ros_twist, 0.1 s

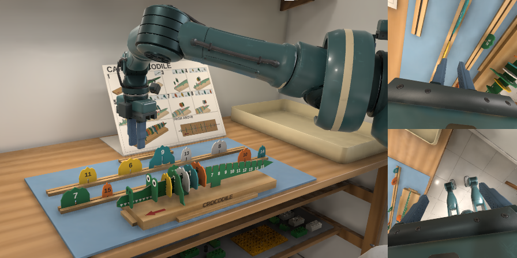R 415 39 329, 0 0 -100, 0 -100 0, 110. L 226 671 111, 0 -2 -100, -50 -87 2, 24. Base. Camera -684 311 469, 93 21 -31, 24 -97 4

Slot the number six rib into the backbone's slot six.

right_twist: {linear: {x: 0.000, y: 0.000, z: 0.000}, angular: {x: 0.00, y: 0.00, z: 0.00}}
right_gripper: {position: 0.110}
left_twist: {linear: {x: 0.012, y: 0.044, z: -0.074}, angular: {x: -0.02, y: -0.04, z: -0.46}}
left_gripper: {position: 0.024}
cmd_vel: {linear: {x: 0.000, y: 0.000}, angular: {z: 0.00}}
